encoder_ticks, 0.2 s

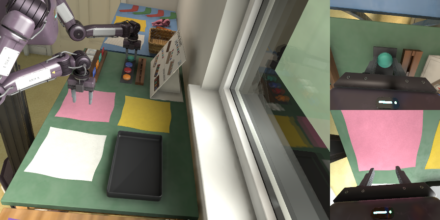R joints -34 25 -29 138 20 -96 -59, 228 -147 87, 0 0 -100, 97 -24 -1, 61. L joints 23 7 15 68 18 -91 -139, 540 392 28, 0 0 -100, 97 -25 0, 44. Torso joints 795. Base. Camera 246 -1150 846, 29 74 -61, 96 -25 16
1656,2331,1723,3613,2278,952,1376,61,2307,2129,2219,2818,2257,1007,464,44,795,0,0,2048

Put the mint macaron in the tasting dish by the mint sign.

1656,2331,1723,3613,2278,952,1375,61,2305,2128,2220,2821,2256,1009,464,40,795,0,0,2048
